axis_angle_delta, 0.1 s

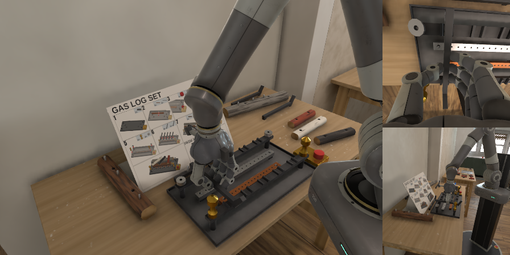R 366 -208 100, -5 -3 -100, -83 -55 6, 7, tips 0 -16 175, 30 14 178, 0 15 177, -30 15 178. Base. Camera 425 351 644, -1 -84 -54, -100 5 -6

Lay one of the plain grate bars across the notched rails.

position: 0.1 0.1 -0.4; rotation: -0.34 0.94 0.00 1.1; gripper: 0.0; thumb: 0.0 3.7 -2.3; index: 0.0 -2.2 -1.0; middle: 0.0 -2.0 -0.9; ring: 0.0 -2.1 -1.0
base: 0.0 0.0 0.0
